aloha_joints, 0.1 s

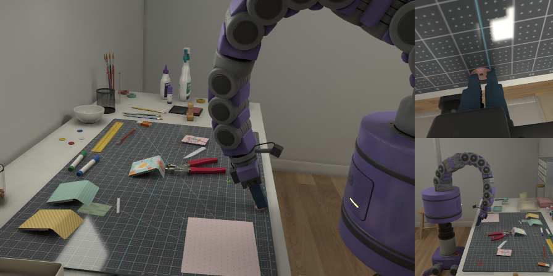R joints 36 22 -22 25 28 13 -26, 339 -146 23, -44 0 -90, 1 -100 -1, 9. Torso joints 147. Base. Camera 436 741 524, 6 -93 -35, -99 -9 7
[0.622, 0.385, -0.383, 0.437, 0.493, 0.222, -0.453, 0.10, 0.147, 0.000, 0.000, 0.000]

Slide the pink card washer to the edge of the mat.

[0.623, 0.388, -0.384, 0.438, 0.492, 0.219, -0.451, 0.10, 0.147, 0.000, 0.000, 0.000]
